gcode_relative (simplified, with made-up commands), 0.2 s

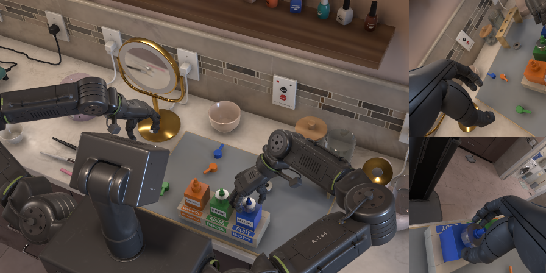R 424 -69 993, 0 1 -100, -70 72 1, 44, tips 13 11 104, 20 67 105, 5 68 105, -8 33 55, -17 32 50. L 424 218 1130, 0 0 -100, -86 50 0, 44, tips 13 -11 105, 20 -67 106, 5 -67 105, -8 -34 56, -18 -33 49. Base. Camera -331 -415 2192, 57 34 -75, 46 -89 -6

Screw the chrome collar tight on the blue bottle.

T1 G91 G1 X-0.2 Y-0.2 Z-0.3 A0.1 B0.1 C-0.6 S34.9
T1 M100 (thumb) -0.6 5.6 0.0
T1 M100 (index) 0.0 -5.2 0.0
T1 M100 (middle) 0.0 -5.1 0.0
T2 G91 G1 X0.1 Y-0.3 Z0.0 A0.0 B0.0 C0.0 S44.3
